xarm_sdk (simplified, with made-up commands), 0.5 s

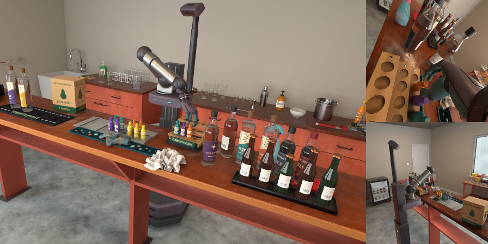R 508 386 142, 0 0 -100, 50 87 0, 28, tips 15 25 125, 23 69 125, 6 68 125, -10 41 61, -22 40 56. Base. Camera 1826 819 674, -88 -32 -35, -37 92 9
arm.set_servo_cartesian([508.0, 385.6, 141.8, 179.8, 0.1, 150.2])
arm.set_gripper_position(248)
arm.move_thumb(14.9, 25.3, 124.5)
arm.move_index(23.3, 68.5, 125.3)
arm.move_middle(5.9, 68.2, 125.3)
arm.move_ring(-9.7, 41.3, 61.5)
arm.move_little(-22.1, 40.2, 55.8)
base.move(0.0, 0.0, 0.0)

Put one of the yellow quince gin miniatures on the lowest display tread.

arm.set_servo_cartesian([533.1, 309.2, 183.2, 179.8, 0.1, 148.9])
arm.set_gripper_position(244)
arm.move_thumb(15.0, 25.5, 124.6)
arm.move_index(23.2, 68.3, 125.2)
arm.move_middle(5.8, 68.7, 125.1)
arm.move_ring(-9.7, 41.3, 65.2)
arm.move_little(-21.1, 38.6, 58.9)
base.move(0.0, 0.1, 0.0)
